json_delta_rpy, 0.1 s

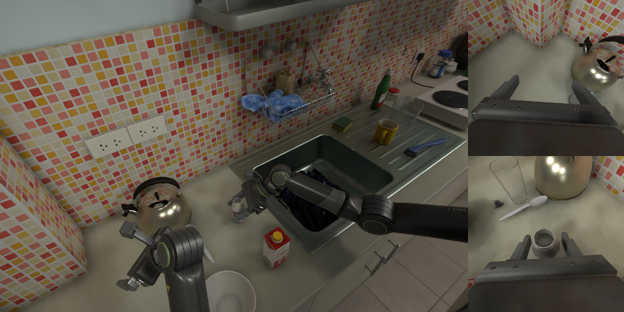R 682 242 50, 27 71 -64, 93 -36 0, 62. L 598 552 194, 57 41 -71, 59 -81 0, 110. Camera 227 488 759, 65 -37 -66, -53 -84 -5

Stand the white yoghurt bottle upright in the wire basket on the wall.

{"right": {"position": {"x": 0.7, "y": 0.2, "z": -0.7}, "grip": 0.54}}
